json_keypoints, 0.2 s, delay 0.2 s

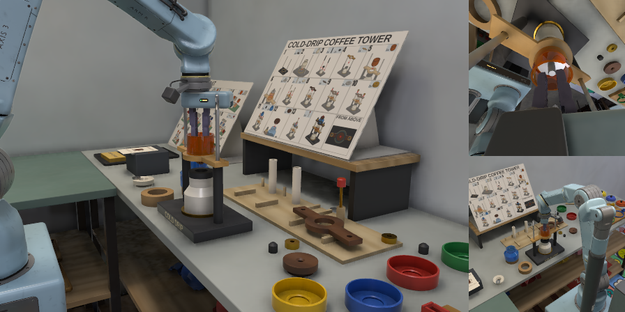R 482 -19 1005, 1 0 -100, 72 -69 1, 14. Camera 115 -840 1146, 48 85 -21, 87 -49 0
{"arm": {"points": [481.2, -19.1, 1124.6, 469.9, -7.7, 1004.5, 494.6, -31.3, 1004.7]}}

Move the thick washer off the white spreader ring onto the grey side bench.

{"arm": {"points": [456.9, 21.6, 1181.9, 447.0, 34.2, 1061.7, 469.0, 8.0, 1062.0]}}
